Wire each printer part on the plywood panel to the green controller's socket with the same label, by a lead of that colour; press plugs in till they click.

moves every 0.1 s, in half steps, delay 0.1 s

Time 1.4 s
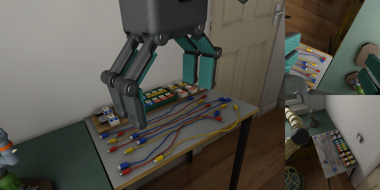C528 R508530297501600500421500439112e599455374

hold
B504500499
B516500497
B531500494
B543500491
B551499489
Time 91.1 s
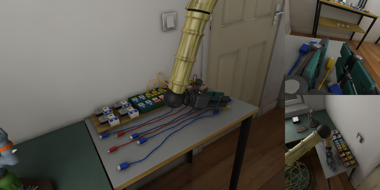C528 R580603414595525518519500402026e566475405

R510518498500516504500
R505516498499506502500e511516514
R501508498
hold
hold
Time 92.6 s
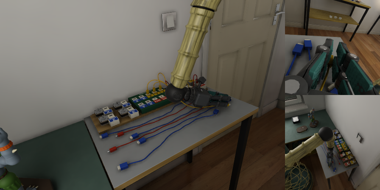C528 R581601414593536506508497400010e576470410

R480464521486498536500e588438520
R477474524485498537500e591450524
R477482528485496537500e588462525
R475486528488496537500e586470521
R473486527488494537500e586476521
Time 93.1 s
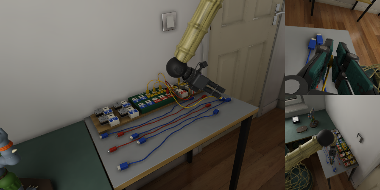C528 R576595420578563503513489401010e595459415

R473486527488494537500e588480520
R473488527489494539500e590486521
R472490528490492537500e590494521
R472490528490492537500
R470492528492492538500
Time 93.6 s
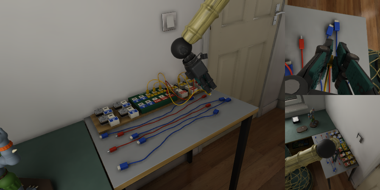C528 R568592427552585499524485404010e618455420

R471492530493492539500
R468492531493492539500
R467496535494492538500e583528522
R464498540494490538500
R463500546494490538500
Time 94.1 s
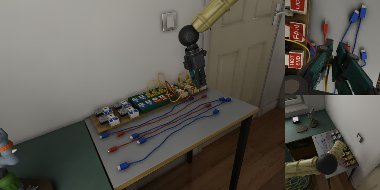C528 R559590437517598495537489408010e644460426

R458500551496490538500
R454504560496490538500e560558524
R450508571497492537500e548566524
R452512577499494529500e524562523
R453514579500496522500
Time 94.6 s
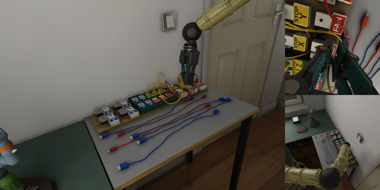C528 R547591454485599492546500411010e656475432

R455516580500496518500
R456518578502498514500
R464516567501498512500
R474512547500498509500e487538512
R486506524e495522506
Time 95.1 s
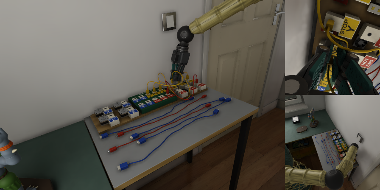C528 R537595472474596491548505413010e652485436

R494504508502500501500e496508503
hold
hold
hold
hold
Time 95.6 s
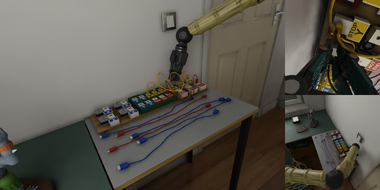C528 R536595474473596492549506413010e652488437

hold
hold
hold
R497504501496500498500
R494510504495500497500
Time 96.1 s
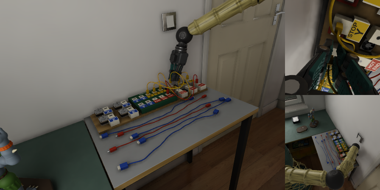C528 R536596474473596490549505413010e651488437

R494514504496500498500
R497514501
R500512500501500498500
R500514500
R500512500
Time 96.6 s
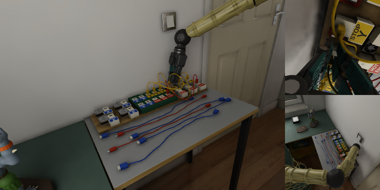C528 R535598475475596489549503413010e649490438

hold
hold
R503510499
R503514499
R502522501502500496500
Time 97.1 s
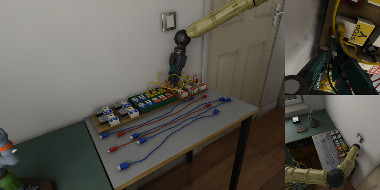C528 R535599475474596489549503413010e649490438

R500526500503500495500
R501524498
R501522498
R503512499499500497500
R501502498498500499500
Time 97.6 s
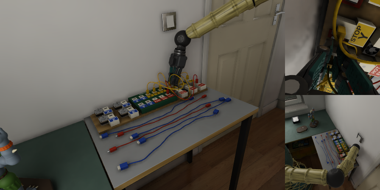C528 R535600475474596490549504413010e648490438

R501500498
hold
hold
R501500498500500500512
hold
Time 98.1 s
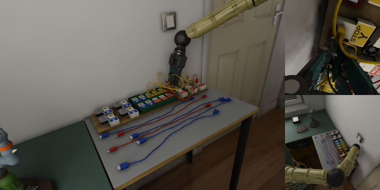C528 R535600475474596489548503412014e648490438

hold
hold
R500492500505500503500
R500478500518500509500
R503468495519504512500e535468489
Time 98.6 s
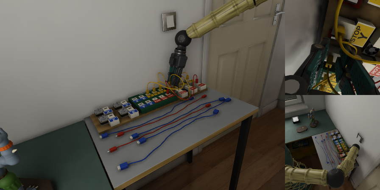C528 R535598475472596495548509413023e650487437

R506466492507512508500
R509466491495520506500
R513456491490528506500
R517450488487534507500
R516444486487536509500
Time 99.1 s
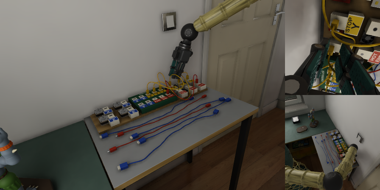C528 R538589473465594499531511406023e657482435

R514450485487536509500e541474485
R516454481485534508500
R516458477485534508500
R515462470485534508500
R515468463485534508500
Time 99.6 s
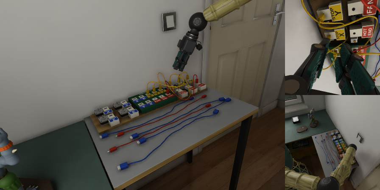C528 R542576468458591500498499400023e668473430

R516476459485534508500
R516482455485534508500
R516486450484532510500e529472479
R517490444482532509500e527472478
R517494439482532509500e520466474
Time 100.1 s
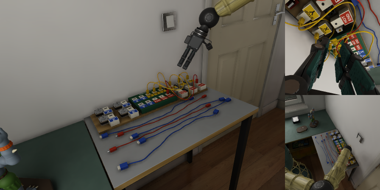C528 R547571456451587502468484407023e676464424

R511498438482532509500e506458474
R502502438482532509500e488452476
R491504439482532509500
R483506442481532511500
R474508444479530510500
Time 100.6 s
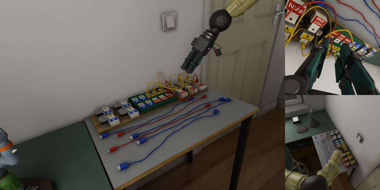C528 R548571440444583504444466424023e674451417

R467510445479530510500
R460510446479530510500
R456510446478530511500
R452510449478528511503
R449512450478528511503
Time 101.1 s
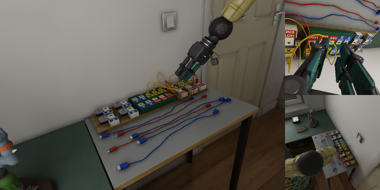C528 R538574425437578506430447451023e651436409

R444512451476528512500
R440512449476528512500
R440512451476526512500e420504493
R435514451476526512500e423510497
R430514453476526512500e433520504
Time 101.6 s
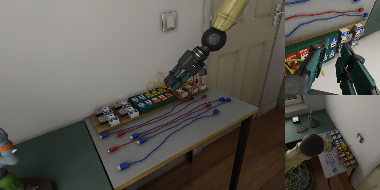C528 R521578411430571506429431486026e624434406

R430514453475524514500e439528509
R429512455472524515500
R429514455473524513500
R426514456471522512500
R424514455470520514500
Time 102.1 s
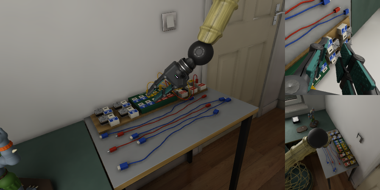C528 R503581400424565507437424517026e611440408

R423514457470520514503e459558528
R426514456470518514500e458560526
R422514456469518513500e461566527
R423516457469516513500e466574532
R426516460466516514500e471580535
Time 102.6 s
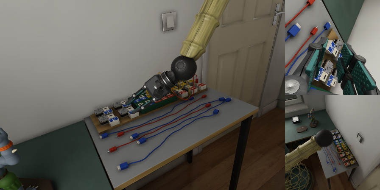C528 R480586387418556503453428551029e597459415

R430514462466514514500
R437516466467512512500
R444516474465512511500
R453518483465510511500
R463520490465508511500
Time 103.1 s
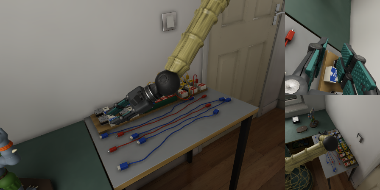C528 R464590379412548497468445577029e593483425

R471520496463506510500
R478522504461506510500
R485522508462504508500
R491524513462502508500
R494524517462500508500
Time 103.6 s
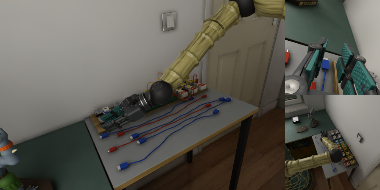C528 R458596379409539487475474593029e603513435

R494528520462498505500
R495524518467498503500
R497518514474498502500
R498512508483498503500
hold
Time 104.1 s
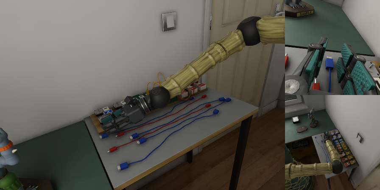C528 R456602383408531476475499597029e614540437

R500502500497500501500
hold
hold
R495506502500500500497
R488512501
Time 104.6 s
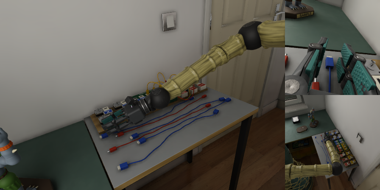C528 R456602383408531476475500597028e614541437

R487516500500500500497
R489520499
R496518500
R497512501
hold
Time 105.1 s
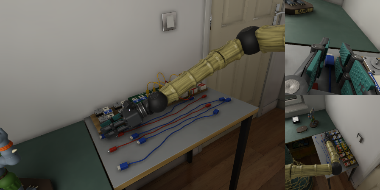C528 R454606383408531476475501597023e613546436

R500502500
hold
hold
R499500497502500501477
hold
hold
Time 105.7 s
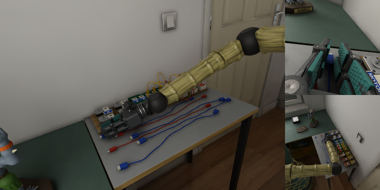C528 R453607383408531476475500597016e613547435

R500500500
R500498500501500498500
R498484499505494496500
R496468494511488492500
R498456474517480488500
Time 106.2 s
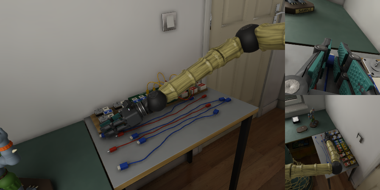C528 R453605383409533474472498596016e611544436

R501450449521476486500
R503458423521476486500
R507470403520478488500
R510478393517480488500
R512478389516480490500
